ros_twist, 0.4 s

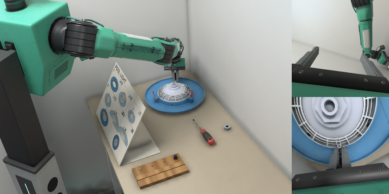R 715 -282 48, 0 0 -100, -37 93 0, 8. L 412 -59 407, 57 -78 27, 14 -23 -96, 110. Base. Camera -864 -1083 1202, 69 44 -58, 47 -88 -10

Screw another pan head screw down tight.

right_twist: {linear: {x: -0.001, y: 0.004, z: 0.002}, angular: {x: -0.01, y: 0.00, z: -1.07}}
right_gripper: {position: 0.005}
left_twist: {linear: {x: 0.000, y: 0.000, z: 0.000}, angular: {x: 0.00, y: 0.00, z: 0.00}}
left_gripper: {position: 0.110}
cmd_vel: {linear: {x: 0.000, y: 0.000}, angular: {z: 0.000}}
